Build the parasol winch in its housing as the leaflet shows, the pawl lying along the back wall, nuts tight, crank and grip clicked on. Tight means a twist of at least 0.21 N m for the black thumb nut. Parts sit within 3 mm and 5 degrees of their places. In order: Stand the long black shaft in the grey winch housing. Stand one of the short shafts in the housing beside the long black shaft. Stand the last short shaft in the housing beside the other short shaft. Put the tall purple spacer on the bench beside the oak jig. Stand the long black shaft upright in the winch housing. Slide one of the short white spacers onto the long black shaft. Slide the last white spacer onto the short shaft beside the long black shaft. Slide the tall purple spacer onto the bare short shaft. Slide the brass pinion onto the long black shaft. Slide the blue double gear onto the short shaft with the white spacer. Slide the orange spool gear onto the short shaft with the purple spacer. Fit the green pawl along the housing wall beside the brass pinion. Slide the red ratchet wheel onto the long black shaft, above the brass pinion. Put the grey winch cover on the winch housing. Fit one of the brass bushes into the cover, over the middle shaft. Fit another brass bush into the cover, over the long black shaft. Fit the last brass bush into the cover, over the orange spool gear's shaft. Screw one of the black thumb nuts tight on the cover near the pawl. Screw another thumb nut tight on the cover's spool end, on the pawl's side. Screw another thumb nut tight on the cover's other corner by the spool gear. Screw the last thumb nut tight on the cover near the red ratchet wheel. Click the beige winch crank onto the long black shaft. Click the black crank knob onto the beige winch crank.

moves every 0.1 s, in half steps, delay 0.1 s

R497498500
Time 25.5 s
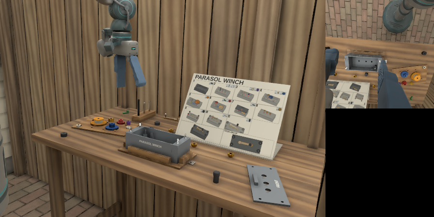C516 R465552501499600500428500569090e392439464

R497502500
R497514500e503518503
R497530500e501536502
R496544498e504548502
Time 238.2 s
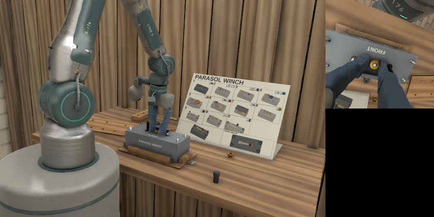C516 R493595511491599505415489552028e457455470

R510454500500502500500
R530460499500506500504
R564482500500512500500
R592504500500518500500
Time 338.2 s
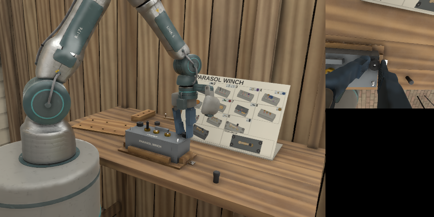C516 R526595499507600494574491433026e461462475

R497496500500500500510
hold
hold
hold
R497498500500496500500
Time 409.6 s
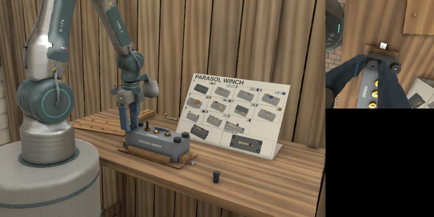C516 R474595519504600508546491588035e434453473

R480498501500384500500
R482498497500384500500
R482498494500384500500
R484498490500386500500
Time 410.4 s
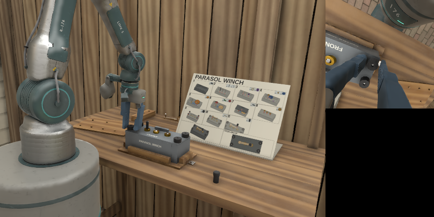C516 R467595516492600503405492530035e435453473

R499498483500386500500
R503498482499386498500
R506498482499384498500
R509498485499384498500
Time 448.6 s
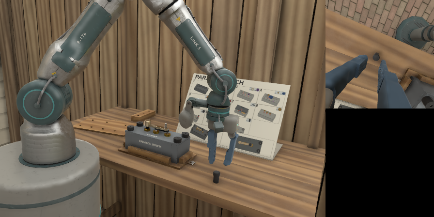C516 R543601461499600500409499540032e476469457

R495498497500466500500
R495498497500466500500
R495498497500466500500
R495496497500466500500
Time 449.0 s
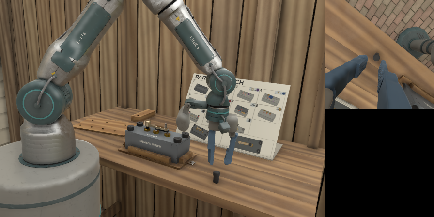C516 R542601460500600500401500515032e475468457

R493496495500466500500
R493498495500466500500
R495498497500468500500
R496498498499476498500
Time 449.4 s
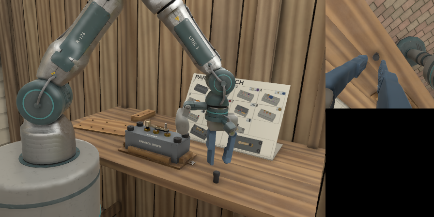C516 R542601460500600500401500489032e475468457

R496496498499484498500
R496496498500492500500
hold
hold
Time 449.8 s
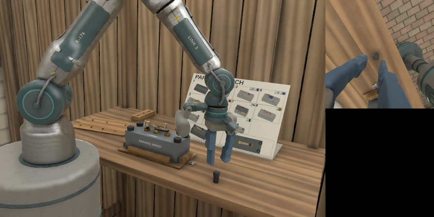C516 R541601459500600500403500476032e475468457

hold
hold
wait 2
R499502498500490500500
R501506494500482500500
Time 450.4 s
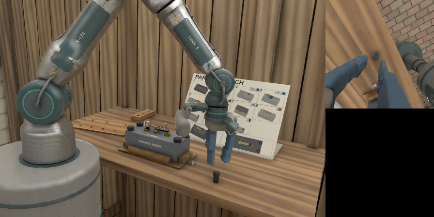C516 R541601459500600500403500475032e475468457

R502512490500474500500
R501518489499470498500
R501530492499474498500
R499538496500482500500
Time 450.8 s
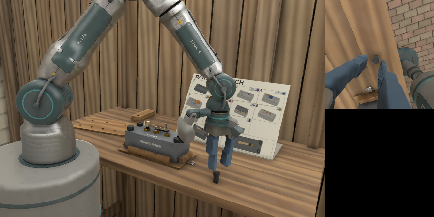C516 R542605457500600500410500457032e477469456

R500534497
R499522498
R497510500
hold
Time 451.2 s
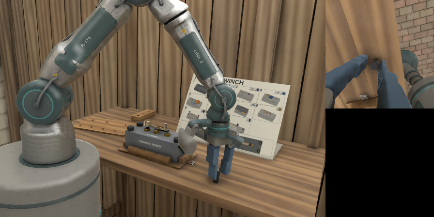C516 R543612457499600500412499452032e482473456

hold
R497496500502498499483
hold
R497496500500500500500
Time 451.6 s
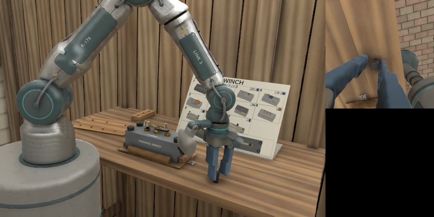C516 R542612457500600501413500451026e482473455

hold
hold
R497498500499500498494
hold
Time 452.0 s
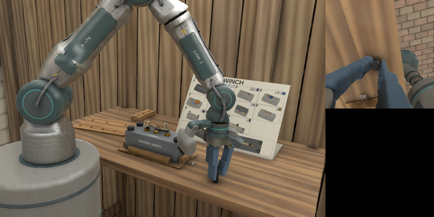C516 R542612457500600500413500451020e482473455

R497498500500500500500
hold
R498496501
R498484501
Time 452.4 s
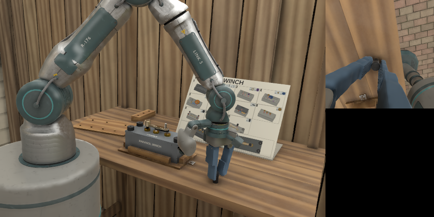C516 R542612457500600500413500451020e482473456

R494468505
R478456520
R463450540
R451448557
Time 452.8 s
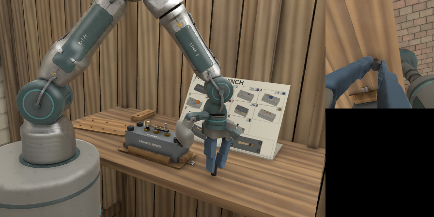C516 R540605460500600500413500451020e478470456

R445446565
R441446568
R441446568
R439446567
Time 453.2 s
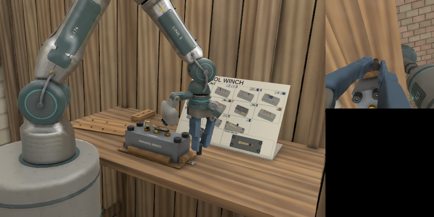C516 R528594474501600499413500451020e464462462

R439448567
R438448570
R438450570
R438450570
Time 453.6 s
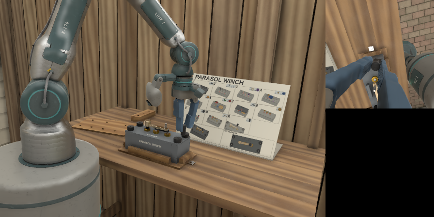C516 R516583488501600499413500451020e449456465

R439454567
R443472564
R451490554
R466504538
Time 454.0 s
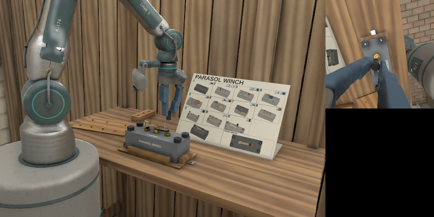C516 R504576502501600499413500451020e438453466

R481508521
R492506509
hold
hold
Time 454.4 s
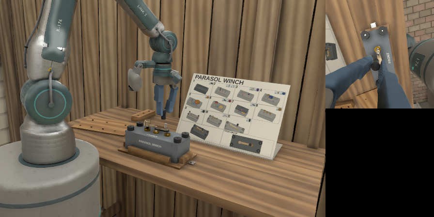C516 R500577507500600500413500451020e437453467

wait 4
R497498497
hold
R499498498
hold
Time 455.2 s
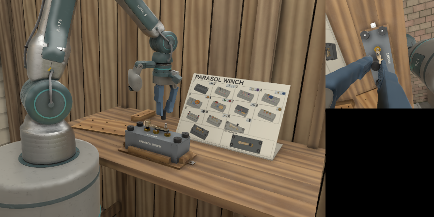C516 R500577506500600500413500451020e437453467

hold
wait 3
R502500490501500504500
R507502484501500507500
R511508481499500508500
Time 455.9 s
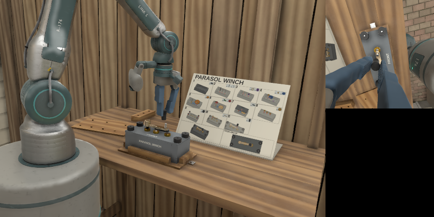C516 R501577505498600500413498451020e438453467

R507510484498500507500
R504512492498500504500
R499512496
R497512500
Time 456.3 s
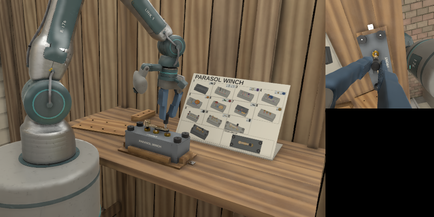C516 R503580503493600499413494451020e443454468

R497510500
R497506500
hold
hold
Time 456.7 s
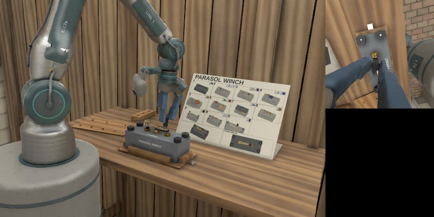C516 R502582503493600499413494451020e444455469

hold
R497502497
R496508498
R496508498
R496506498500500500510
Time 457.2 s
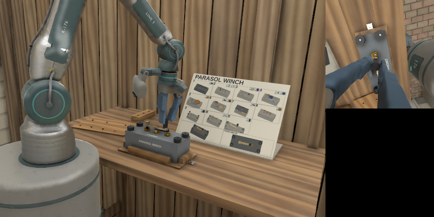C516 R502584503493600499413494451020e444455469

R496502498500500500507
hold
hold
hold
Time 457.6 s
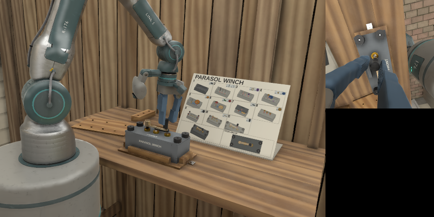C516 R502585502494600499413494451027e445455470

hold
R496482498
R497468500
R507464505502500496500
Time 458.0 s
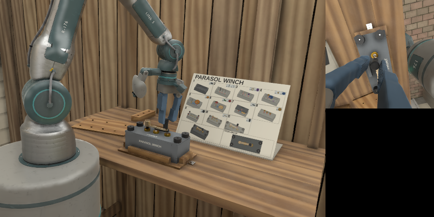C516 R502582502493600499413494451027e444455469

R518474509501500492500
R520490509501500492500
R515508509501500492500
R507516505
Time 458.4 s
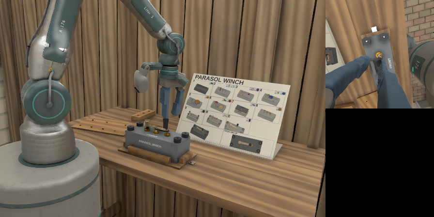C516 R505579504498600500413498451027e442454468

R500516500
R496520498
R496524498
R494524499
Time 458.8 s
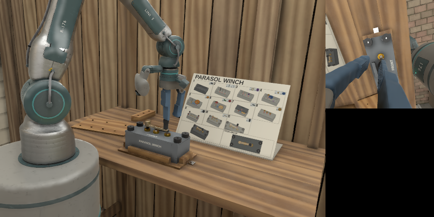C516 R506581505500600500413500451027e443454469

hold
hold
R494514499
R494504499
R496492498
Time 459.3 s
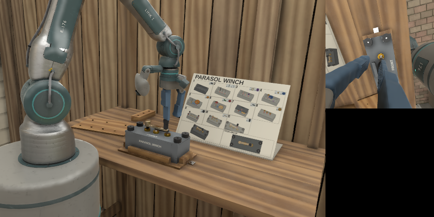C516 R506580505500600500413500451027e443455469

R497476500
R492450506
R487432513502500499540
R483432521500500500540
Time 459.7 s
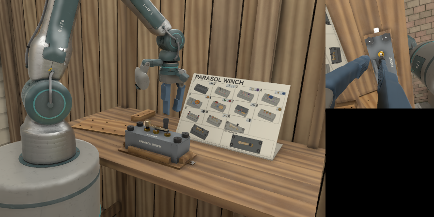C516 R506573506500600500413500451027e440454467

R481442528500500500540
R486458524500500500540
R490474513501500502534
R497488505
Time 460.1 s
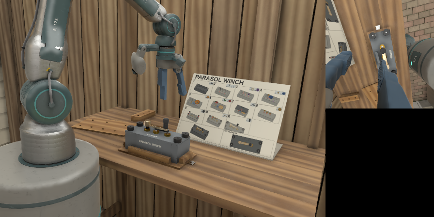C516 R503563511500600500413500452073e433452465

hold
R497498500
hold
hold
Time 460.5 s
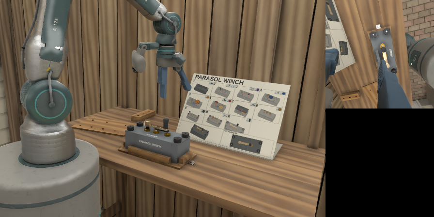C516 R503562511500600500413500451090e433452465

hold
hold
hold
hold
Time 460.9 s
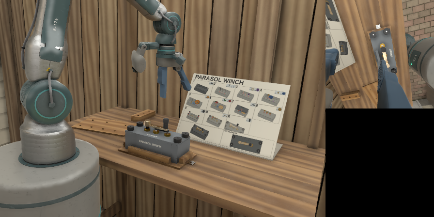C516 R503562511500600500413500451090e433452465

hold
hold
hold
hold
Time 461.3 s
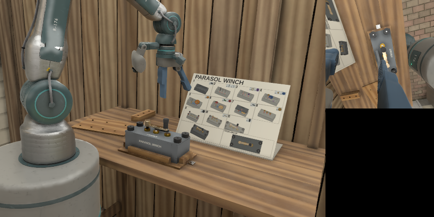C516 R503562511500600500413500451090e433452465

done
